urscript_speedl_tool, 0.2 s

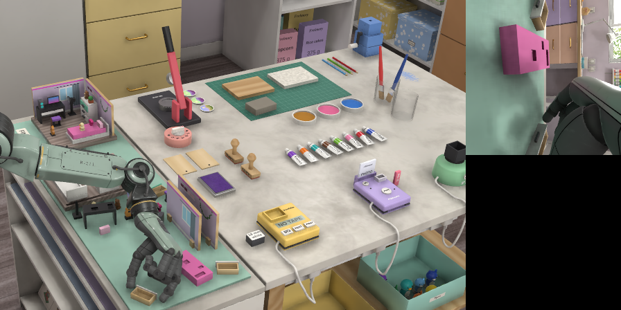R -128 1165 1288, -32 71 -63, 89 0 -45, 43, tips 20 13 148, 20 99 150, 8 52 89, -13 48 80. Camera 1951, 3 53 85, 100 -5 0

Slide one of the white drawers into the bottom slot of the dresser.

speedl(in_tool([0.000, 0.000, 0.000, 0.00, 0.00, 0.00]), a=5)
rq_move(175)
set_thumb([0.000, 0.012, 0.000])
set_index([0.000, -0.018, 0.000])
set_middle([0.000, 0.000, 0.000])
set_ring([0.000, 0.000, 0.000])
